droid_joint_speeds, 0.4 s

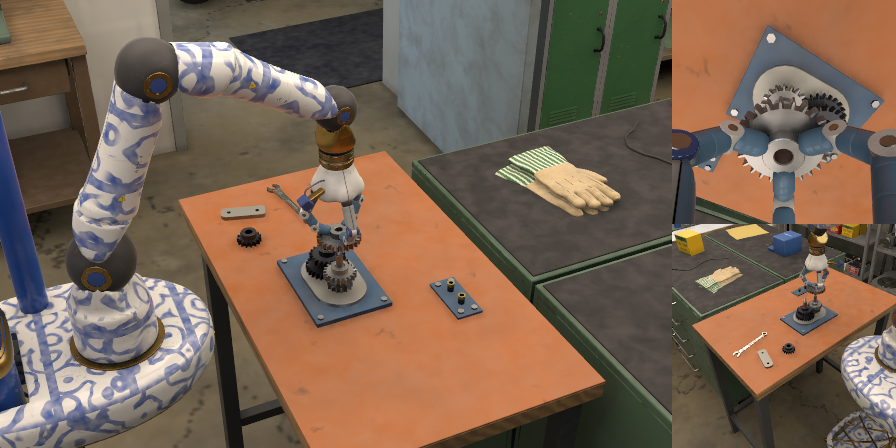R joints 19 15 22 108 -7 58 -85, 473 -1 139, 1 -1 -100, -1 100 -1, 25, tips 0 -22 132, 19 10 132, -17 10 132. Torso joints 509. Base. Camera -28 -1233 1078, 31 76 -57, 92 -39 -2

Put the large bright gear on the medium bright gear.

[-0.04, 0.08, -0.02, 0.01, -0.04, -0.03, 0.09, 0.92, 0.000, 0.000, 0.000, 0.000, 0.000, 0.000, 0.000, 0.000, 0.000, 0.000, 0.000, 0.000, 0.000]
